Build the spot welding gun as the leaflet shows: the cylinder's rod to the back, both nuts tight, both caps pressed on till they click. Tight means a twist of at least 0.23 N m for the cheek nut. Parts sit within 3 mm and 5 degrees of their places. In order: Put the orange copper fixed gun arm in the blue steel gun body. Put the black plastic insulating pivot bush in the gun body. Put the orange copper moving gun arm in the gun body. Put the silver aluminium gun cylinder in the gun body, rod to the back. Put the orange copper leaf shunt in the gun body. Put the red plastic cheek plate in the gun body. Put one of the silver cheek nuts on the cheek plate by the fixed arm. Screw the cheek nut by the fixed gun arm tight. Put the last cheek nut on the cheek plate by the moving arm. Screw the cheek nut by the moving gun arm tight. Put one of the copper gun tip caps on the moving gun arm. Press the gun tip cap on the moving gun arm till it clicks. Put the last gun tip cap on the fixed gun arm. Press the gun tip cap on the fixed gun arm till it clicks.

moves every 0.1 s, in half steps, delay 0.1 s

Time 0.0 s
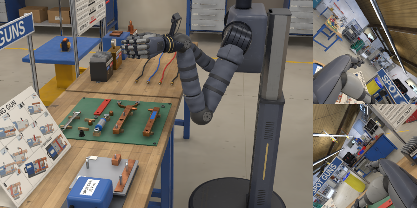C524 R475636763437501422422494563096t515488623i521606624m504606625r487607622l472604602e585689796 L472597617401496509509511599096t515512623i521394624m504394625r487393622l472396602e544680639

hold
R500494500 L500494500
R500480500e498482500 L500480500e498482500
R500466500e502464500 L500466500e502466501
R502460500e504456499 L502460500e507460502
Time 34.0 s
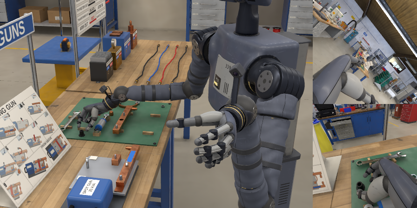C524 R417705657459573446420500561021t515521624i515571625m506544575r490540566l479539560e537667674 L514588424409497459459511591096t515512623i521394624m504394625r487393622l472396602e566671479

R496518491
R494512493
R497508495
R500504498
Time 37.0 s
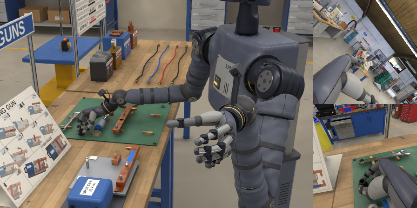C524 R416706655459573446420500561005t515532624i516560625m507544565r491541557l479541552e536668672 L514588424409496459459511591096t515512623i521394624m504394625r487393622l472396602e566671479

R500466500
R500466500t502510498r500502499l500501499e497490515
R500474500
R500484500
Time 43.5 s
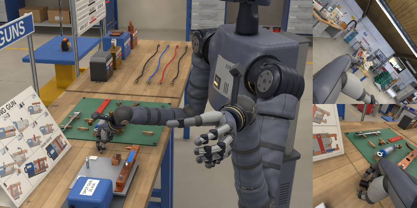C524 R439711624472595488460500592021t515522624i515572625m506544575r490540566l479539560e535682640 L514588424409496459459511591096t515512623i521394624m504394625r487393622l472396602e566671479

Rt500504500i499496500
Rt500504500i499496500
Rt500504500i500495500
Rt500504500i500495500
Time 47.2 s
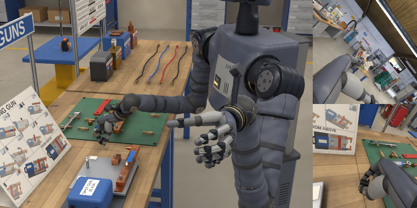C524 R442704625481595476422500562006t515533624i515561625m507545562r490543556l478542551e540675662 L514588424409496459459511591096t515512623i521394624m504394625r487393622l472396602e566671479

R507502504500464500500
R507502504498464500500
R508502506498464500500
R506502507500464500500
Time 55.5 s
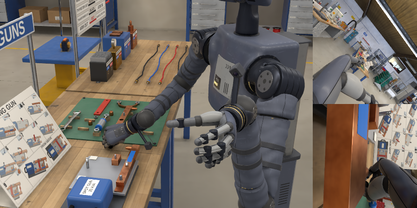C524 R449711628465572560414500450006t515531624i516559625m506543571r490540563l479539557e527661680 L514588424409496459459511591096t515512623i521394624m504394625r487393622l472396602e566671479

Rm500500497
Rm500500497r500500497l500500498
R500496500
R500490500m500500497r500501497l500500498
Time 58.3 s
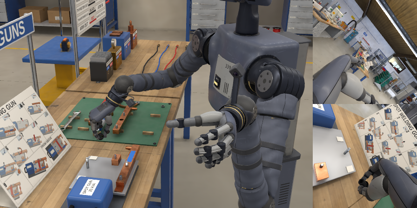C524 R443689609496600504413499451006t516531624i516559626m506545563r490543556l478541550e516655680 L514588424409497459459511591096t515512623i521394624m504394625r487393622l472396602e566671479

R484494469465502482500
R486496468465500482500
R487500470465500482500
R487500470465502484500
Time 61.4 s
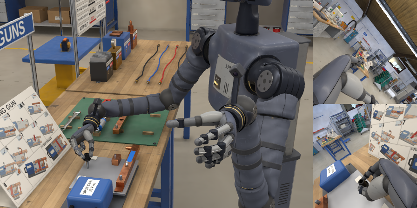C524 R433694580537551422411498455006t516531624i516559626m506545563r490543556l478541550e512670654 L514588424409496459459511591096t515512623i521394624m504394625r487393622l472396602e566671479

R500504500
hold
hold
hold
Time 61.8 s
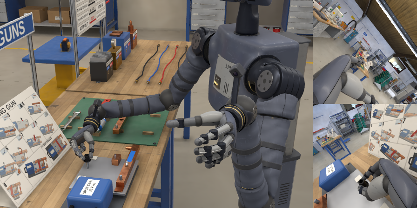C524 R434695580537551422411498455006t516531624i516559626m506545563r490543556l478541550e512671654 L514588424409496459459511591096t515512623i521394624m504394625r487393622l472396602e566671479

R500502500
R500506500
R500510500498500499500
R500516500
R500520500
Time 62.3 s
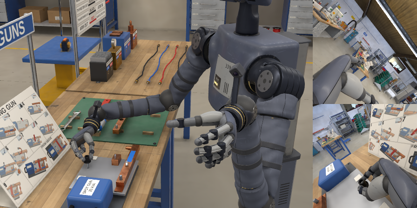C524 R434697580538550422411498455006t516531624i516559626m506545563r490543556l478541550e512671653 L514588424409496459459511591096t515512623i521394624m504394625r487393622l472396602e566671479

R500522500
R500522500
R502520500
R500516502
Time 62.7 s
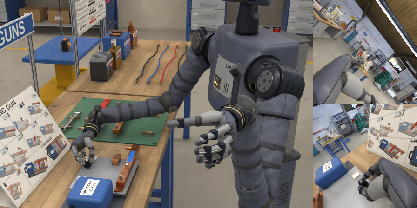C524 R434702580538550422411498455006t516531624i516559626m506545563r490543556l478541550e512672651 L514588424409497459459511591096t515512623i521394624m504394625r487393622l472396602e566671479

R500510502t501508498i501492497
R500504500t500503499i500497499
Rt500499500i500501500
Rt500498500i500502500
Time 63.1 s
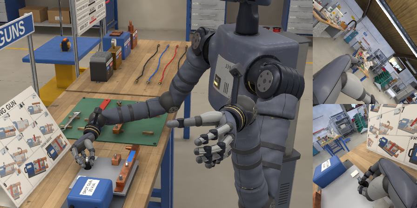C524 R434703580538550422410498455008t516530624i516560626m506545563r490543556l478541550e512672651 L514588424409496459459511591096t515512623i521394624m504394625r487393622l472396602e566671479

Rt500497500i500503500
Rt500496500i500504500
Rt499492500i499509500m500500502r500500503l500499501
Rt499496500m500499507r500499504l500498505
Rm500499505r500498507l500499504
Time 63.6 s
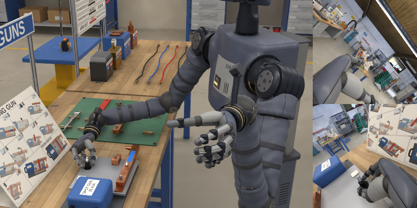C524 R434703580538550422410498455014t516526624i516565626m506545563r490543556l478541551e512672651 L514588424409496459459511591096t515512623i521394624m504394625r487393622l472396602e566671479

Rm500500506r500499504l501499506
Rm500501504r500500504
R499496504r500500502l501499504
R498492507m500500502r500500502l500500502
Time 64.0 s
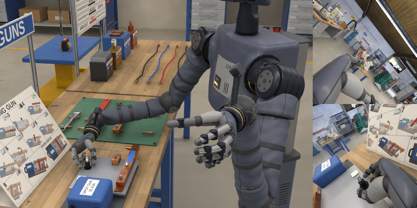C524 R434703580538550422410498455019t515524624i515570626m506544571r490541563l479539557e512672651 L514588424409496459459511591096t515512623i521394624m504394625r487393622l472396602e566671479

R495486512m500500502r500500502l500500502
R492478516r500500502
R490466519m500500502r500499501
R493458514r500499501
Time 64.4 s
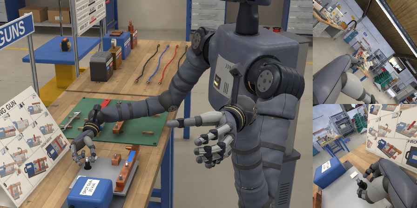C524 R432700583538550422410498456019t515524624i515571626m506544573r490541565l479539560e512671653 L514588424409496459459511591096t515512623i521394624m504394625r487393622l472396602e566671479

R496452509
R497452505
R499462502
R500474500
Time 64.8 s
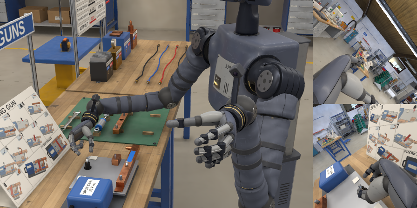C524 R431689585537550422410498456019t515524624i515571626m506544574r490540566l479539560e510668657 L514588424409496459459511591096t515512623i521394624m504394625r487393622l472396602e566671479

R500488500
R500496500
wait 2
Rt500499500i500502500
Rt500491502i500510502m499500512r500499505l500499501
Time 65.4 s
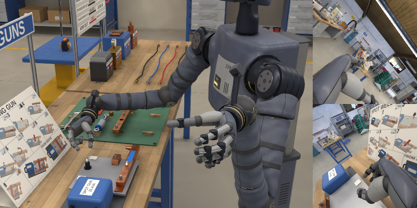C524 R431687585538550422410498455019t515524624i515571626m506544574r490540566l479539560e510668657 L514588424409496459459511591096t515512623i521394624m504394625r487393622l472396602e566671479

Rt500479502i501519502m498509532r499501524l501497513
Rt500470500i502529499m497537547r496526550l499509537
Rt500473498i504522498m497560538r496558550l494542547
Rt500483497i505516497m499553519r498559531l492563530
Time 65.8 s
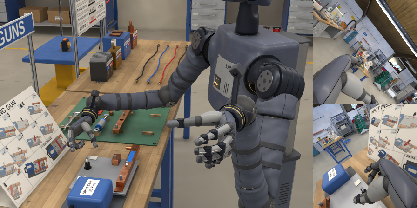C524 R431687585538550422410498455065t515499626i517595627m504563616r488549605l479539586e510668657 L514588424409496459459511591096t515512623i521394624m504394625r487393622l472396602e566671479

Rm501527504r500544506
Rm501510499r501519498l499527495
Rr501509498l500509496
R502498508502502501500t500509501i500492500m500493499r500492499l501490504
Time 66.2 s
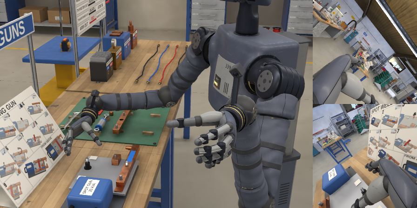C524 R431687585538550422410498455096t515488623i521604625m504605626r487606622l472600605e510668657 L514588424409496459459511591096t515512623i521394624m504394625r487393622l472396602e566671479

R507498521505504503500t500516501i500488500m500489499r500489500l500489504
R515498544507508504500t500515501i500488500m500488500r500488500l500489503
R521498569512514505500t500512500i500489500m500488500r500488500l500489501
R527498586516518506500t500513500i500487500m500488500r500488500
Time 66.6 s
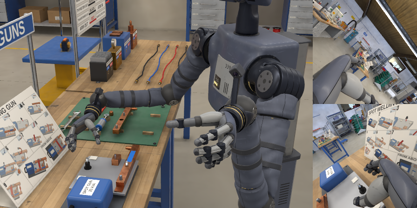C524 R434687594531556423408498461072t515504624i521590625m504592625r488592622l473584611e517667665 L514588424409497459459511591096t515512623i521394624m504394625r487393622l472396602e566671479

R529496596518518508500t500512500i500487500m500488500r500488500
R530496600519518510500t500504500i500495500m500490500r500495500l499501499
R530498600519520510500t500503500i500496500m500495500r500495500l500500499
R532500597520520507500t500500499i500499500m500501500r500496500
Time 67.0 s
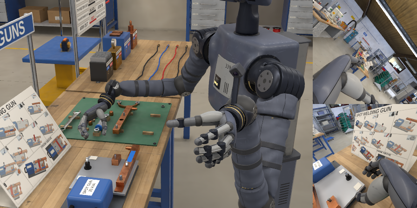C524 R439687613518566427404496473051t515514625i521579625m504579625r488581622l472580610e528663676 L514588424409496459459511591096t515512623i521394624m504394625r487393622l472396602e566671479

R532502597520518506500t500506500i500496500m500501500
R530504600520518506500t499500500i500499500m500499500
R530506600519520504500t500504500i500497500m500496500
R530506598521520503500t500499500i500501500m500498500
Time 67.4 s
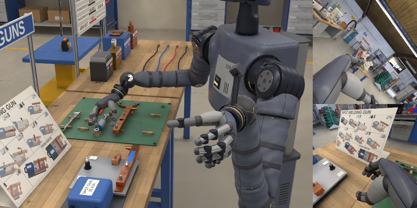C524 R446688638502578438401494489046t515517624i521576625m504578625r488578622l473579609e547655688 L514588424409496459459511591096t515512623i521394624m504394625r487393622l472396602e566671479

R530508598521518503500m500499500
R528510598521518503500
R527512596521518501500
R529512596521518501500
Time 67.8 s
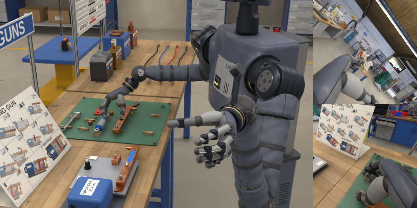C524 R452690659493587451400493502046t515516624i521577625m504577625r488578622l473579609e559651690 L514588424409496459459511591096t515512623i521394624m504394625r487393622l472396602e566671479

R530516598521520501500
R527516594521520501500
R525518587520518499500
R521516571516514498500
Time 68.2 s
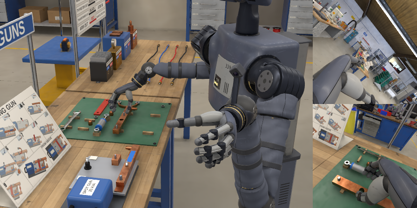C524 R458693680486593467402491515046t515516624i521577625m504577625r488578622l473579609e568649689 L514588424409496459459511591096t515512623i521394624m504394625r487393622l472396602e566671479

R514512550512510499500
R509506529
R503502512
R500502502502500500500
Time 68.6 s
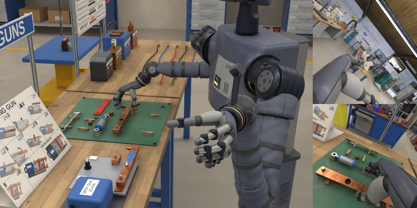C524 R460695688485595472402490519046t515516624i521577625m504577625r488578622l473579609e570649689 L514588424409496459459511591096t515512623i521394624m504394625r487393622l472396602e566671479

hold
hold
R500504498
R497510497
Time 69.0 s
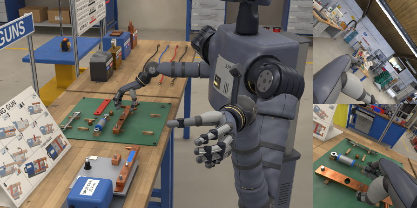C524 R460696688486595473402491519046t515516624i521577625m504577625r488578622l473579609e570649689 L514588424409496459459511591096t515512623i521394624m504394625r487393622l472396602e566671479

R497520495
R496526493500502500500
R496530493
R497530495
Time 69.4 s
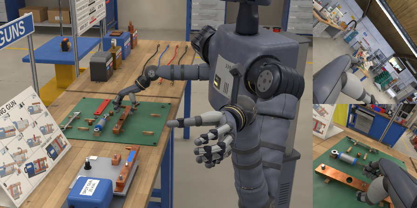C524 R459701686485595473402491520046t515516624i521577625m504577625r488578622l473579609e569651687 L514588424409497459459511591096t515512623i521394624m504394625r487393622l472396602e566671479

R497526495
R497520495
R497514497
R500510498
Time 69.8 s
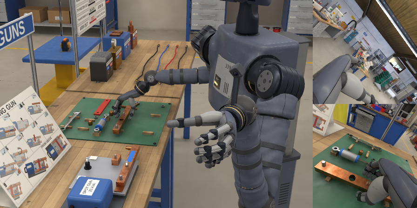C524 R459706685485595473402491520046t515516624i521577625m504577625r488578622l473579609e568653686 L514588424409496459459511591096t515512623i521394624m504394625r487393622l472396602e566671479

hold
hold
Rt500504500i500496500m500496500r500496500l500495500
Rt500505500i500495500m500495500r500495500l500494500
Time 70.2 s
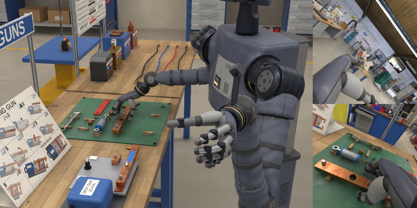C524 R459706685485595473402490520045t515517624i521577625m504577625r488577622l473579609e568653686 L514588424409496459459511591096t515512623i521394624m504394625r487393622l472396602e566671479

Ri500495500m500495500r500495500l500494500
Rt500504500i500495500m500495500r500495500l500494500
Rt500504500i500495500m500495500r500495500l500495500
Ri500495500m500495500r500495500l500495500
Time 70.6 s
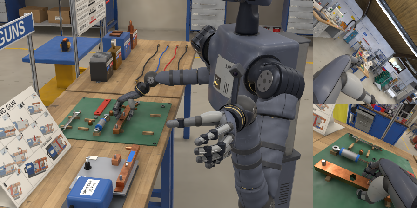C524 R459706685485595473402491520033t515522624i521570625m504570625r488570622l473570609e568653686 L514588424409496459459511591096t515512623i521394624m504394625r487393622l472396602e566671479

Rt500504500i500495500m500495500r500495500l500495500
Rt500504500i500495500m500495500r500495500l500495500
Rt500504500i500495500m500495500r500495500l500495500
Rt500501500i500499500m500499500r500499500l500501500
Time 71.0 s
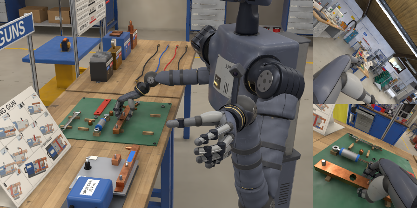C524 R458706685485595473402490520026t515525625i521565626m504565626r487565622l472566609e568653686 L514588424409496459459511591096t515512623i521394624m504394625r487393622l472396602e566671479

Rt501514496i500494498m500498498r500497499l500499500
Rt502527491i500488496m500495497r500496499
Rt503534487i499483494m500492497r500495498
Rm500491497r501494498l501498500
Ri499482494m501490497l501497500
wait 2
R500498502t503533487r500495498
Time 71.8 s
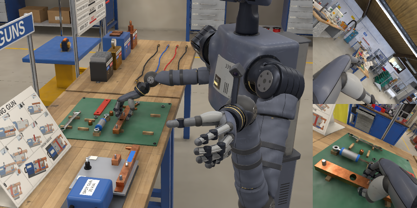C524 R459706685486595473402491519023t515527624i521564625m505564625r488565622l473566610e568653686 L514588424409496459459511591096t515512623i521394624m504394625r487393622l472396602e566671479

R500494500
R500488500
R500480500
R500468500
R498456500
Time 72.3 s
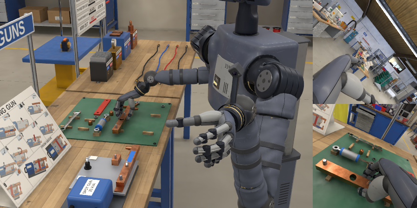C524 R459705685486595473402491519023t515527624i520564625m505564625r487564621l473565609e568653686 L514588425409497459459511591096t515512623i521394624m504394625r487393622l472396602e566671479

R500450498
R502446500500500500500r501497499l499498500
R502456501
R500472500
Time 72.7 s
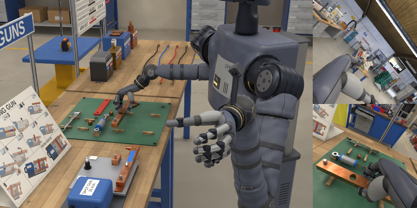C524 R459697686486595473402491520023t516527624i520564625m505564625r488564621l472564609e569650688 L514588425409497459459511591096t515512623i521394624m504394625r487393622l472396602e566671479

R501484498l501497499
hold
hold
hold
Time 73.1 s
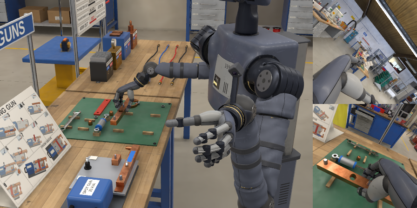C524 R458695685486595473402491520023t516527624i520564625m505564625r488564621l472563609e569650688 L514588425409497459459511591096t515512623i521394624m504394625r487393622l472396602e566671479

hold
hold
R504490499
R504488499
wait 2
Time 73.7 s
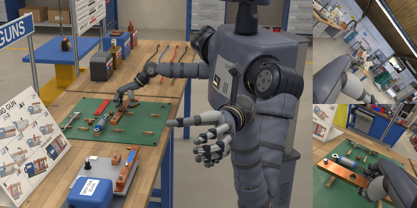C524 R459695685486595473402491520023t516527624i520564625m505564625r488563621l472563609e569650688 L514588425409497459459511591096t515512623i521394624m504394625r487393622l472396602e566671479

hold
R500488482
R495482462
R488476433500498500500
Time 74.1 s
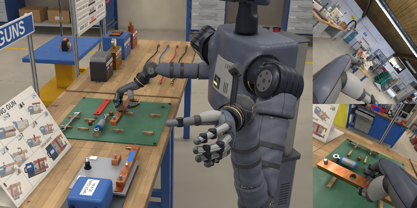C524 R458695683486595473402491520023t516527624i520564625m505564625r488563621l472563609e569650688 L514588425409497459459511591096t515512623i521394624m504394625r487393622l472396602e566671479

R481472412
R477472396500498500500r500498500l501499500
R476472391498498500500
R478476390498496500500
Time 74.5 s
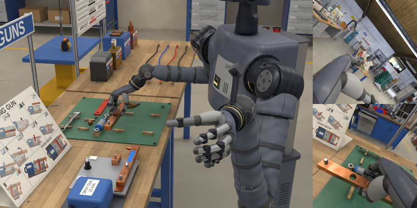C524 R454691664486595473402491518023t516527624i520564625m505564625r488564621l472563609e564654686 L514588425409497459459511591096t515512623i521394624m504394625r487393622l472396602e566671479

R478478390
R478482390
R477484388498498500500
R477486388498496499500
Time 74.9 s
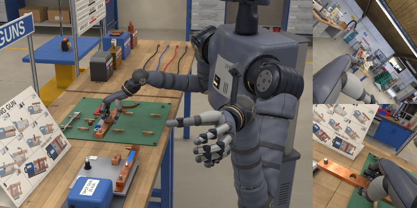C524 R448689640487595472402491517023t516527624i520564625m505564625r488564622l473563609e553663680 L514588425409497459459511591096t515512623i521394624m504394625r487393622l472396602e566671479

R477488388
R478490390
R478490390498496500500
R477490388
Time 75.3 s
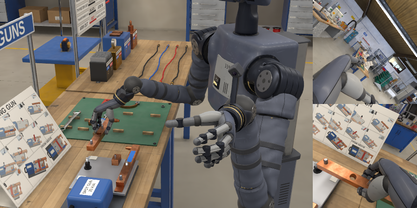C524 R442688613488595471401492515023t516527624i520564626m505564625r488564622l473563609e535673665 L514588425409497459459511591096t515512623i521394624m504394625r487393622l472396602e566671479

R478492392
R481494402500498500500
R484498415
R488498443498498500500
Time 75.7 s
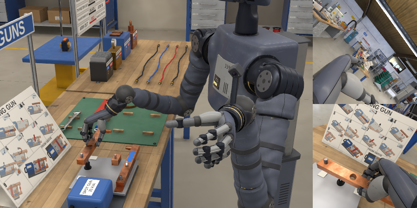C524 R436690591489595471401493513023t516527624i520564626m505564625r488564622l473563609e525677649 L514588424409497459459511591096t515512623i521394624m504394625r487393622l472396602e566671479

R495496470
R500494492
hold
hold
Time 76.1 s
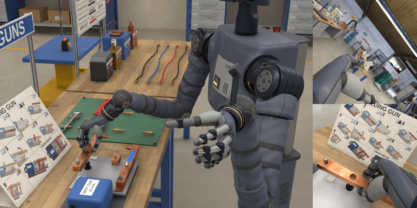C524 R435691587489595470401493513023t516527624i520564626m505564625r488564622l473563609e524678646 L514588425409497459459511591096t515512623i521394624m504394625r487393622l472396602e566671479

Rt501533486i500482493m500492496l500499500
hold
hold
hold
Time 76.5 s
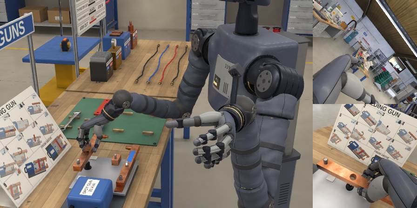C524 R435691587489595470401493513022t516527624i520564625m504564625r488564622l472563609e524678646 L514588424409497459459511591096t515512623i521394624m504394625r487393622l472396602e566671479

R503490503
hold
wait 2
R502492501
R502496501502500501500
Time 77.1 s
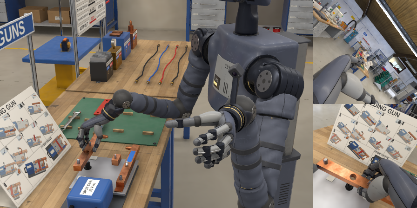C524 R435690588489595470401493513022t516527624i520564625m504564625r488564622l472563609e524678646 L514588424409497459459511591096t515512623i521394624m504394625r487393622l472396602e566671479

R504502501
R504506501502502500500
R504508499502502500500l500497499
R502508500
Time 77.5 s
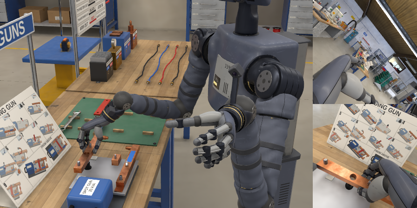C524 R436693588489595472401492514022t516527624i520564625m504564625r488564622l472563609e525678646 L514588424409497459459511591096t515512623i521394624m504394625r487393622l472396602e566671479

R502504501
R502498501
R502494501
hold
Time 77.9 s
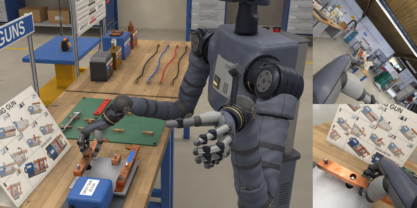C524 R435695588489595472401492514022t516527624i520564625m504564625r488564622l472563609e526678646 L514588424409497459459511591096t515512623i521394624m504394625r487393622l472396602e566671479

hold
R502492501
R502494501
R502498501
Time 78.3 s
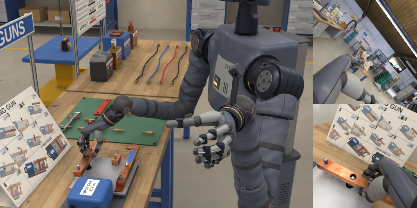C524 R435696588489595472401492514022t516527624i520564625m504564625r488564622l472563609e526678646 L514588424409497459459511591096t515512623i521394624m504394625r487393622l472396602e566671479

R502500501500498500500
R504500501
R502500501
R502500501
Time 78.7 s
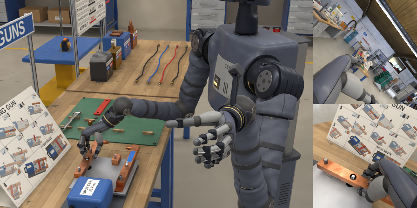C524 R436698588489595472401492513022t516527624i520564625m504564625r488564622l472563609e526679646 L514588424409497459459511591096t515512623i521394624m504394625r487393622l472396602e566671479

R502500500
R502498500
hold
R502492501
